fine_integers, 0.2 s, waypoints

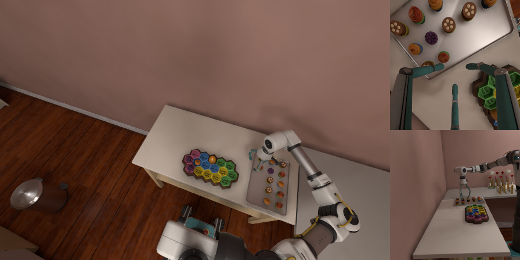R 530 -202 91, -1 0 -100, -50 87 0, 62, tips 0 -37 199, 32 19 199, -32 19 200. Base. Camera 62 16 1087, 48 19 -85, 35 -94 0
52992,-20221,9111,8070,-30313,-39,6189,0,-3738,19942,3219,1900,19928,-3220,1878,19962,0,0,0

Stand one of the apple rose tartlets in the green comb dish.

54691,-24600,6047,8072,-30339,-17,6229,0,-3727,19941,3309,1965,19930,-3281,1943,19963,3,-56,-1
